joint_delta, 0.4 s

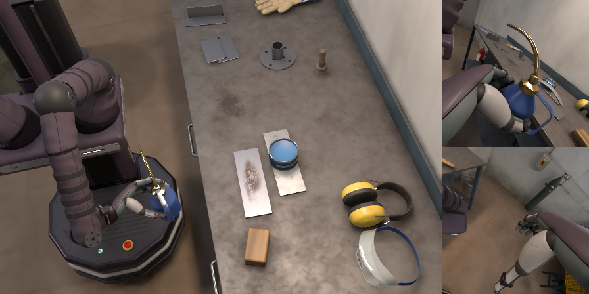R joints -40 -1 -14 107 139 -52 -141, 483 -70 1185, 0 0 -100, 100 0 0, 114, tips 15 -24 137, 21 109 141, 4 109 141, -13 110 136, -28 111 118. L joints -26 54 -30 97 129 -93 42, 466 336 951, 16 91 -39, 98 -20 -7, 68, tips 16 -2 140, 21 -85 140, 4 -86 140, -13 -85 136, -27 -83 121. Torso joints 530. Camera 1244 515 2213, -59 1 -81, 17 98 -11

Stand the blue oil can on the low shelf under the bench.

R500500500500500500500500 L524558511481512528529485t502467496i500520497m500510498r501506499l500500500
